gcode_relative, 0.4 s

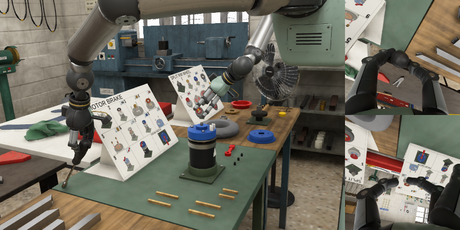R 502 -257 203, 76 -3 -65, -21 93 -29, 15, tips 0 -17 129, 23 103 129, 0 15 131, -23 102 130. L 680 300 176, 29 -10 -95, -31 93 -20, 40, tips 0 14 144, 23 -24 150, 0 -44 147, -23 -78 145. Base. Camera -49 987 543, 47 -84 -28, -88 -48 -5

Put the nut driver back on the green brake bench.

T1 G91 G1 X0.2 Y0.5 Z-0.1 A0.0 B0.0 C0.0 S14.4
T2 G91 G1 X-48.0 Y3.3 Z-54.4 A-1.9 B3.7 C1.8 S25.3
